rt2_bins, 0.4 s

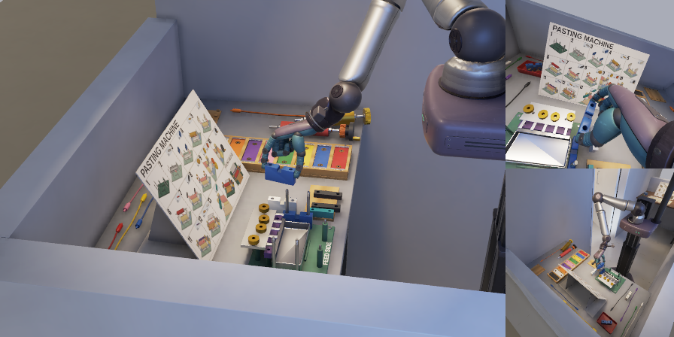R 478 -46 182, 16 34 -93, 97 -21 9, 48, tips 15 4 125, 15 89 126, 6 45 63, -10 42 56, -22 42 51. Base. Camera 221 1437 1156, 18 -82 -54, -98 -20 -3

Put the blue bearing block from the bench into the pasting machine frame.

0 111 196 153 127 128 149 168 128 128 128 128 128 128 128 128 128 128 128 128 128 128 128 128 128 128
